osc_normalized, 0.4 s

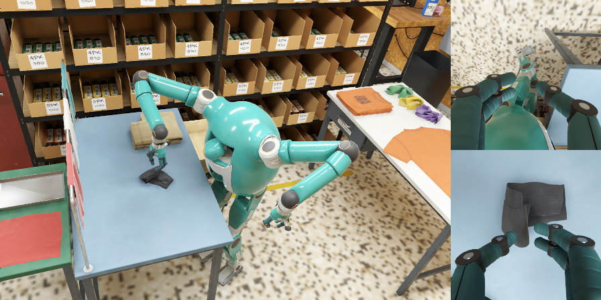R 339 -234 917, 3 -15 -99, -22 96 -15, 22, tips 0 -20 145, 12 19 146, -12 19 147. L 162 415 961, -11 -24 -97, 91 -41 0, 27, tips 0 23 146, 12 -21 147, -12 -21 147. Base. Camera 1125 980 2279, -55 -52 -65, -74 66 10

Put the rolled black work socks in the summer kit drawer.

[0.031, -0.155, -0.035, 0.297, 0.061, -0.059, 0.65, 0.000, 0.000, 0.000, 0.000, 0.000, 0.000, 0.000, 0.000, 0.000, 0.000, 0.000, 0.000, 0.000, 0.000, 0.000, 0.57, 0.000, 0.000, 0.000, 0.000, 0.000, 0.000, 0.000, 0.000, 0.000, 0.000, 0.000, 0.000]
